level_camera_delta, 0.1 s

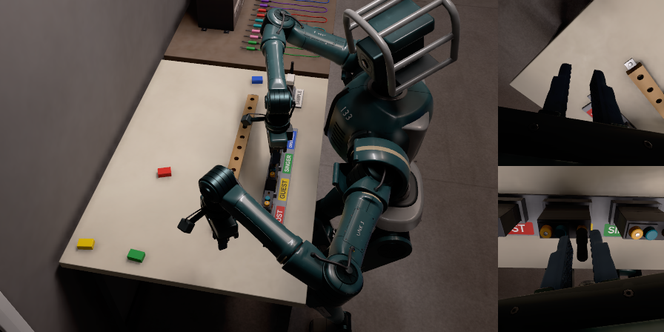R 85 1004 930, 0 100 1, -8 -1 100, 20. L -59 939 600, -1 100 0, -42 -1 91, 23. Base. Camera 1995, 1 75 66, 100 -1 0

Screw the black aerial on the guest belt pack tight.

R501501499500438499500 L500501500
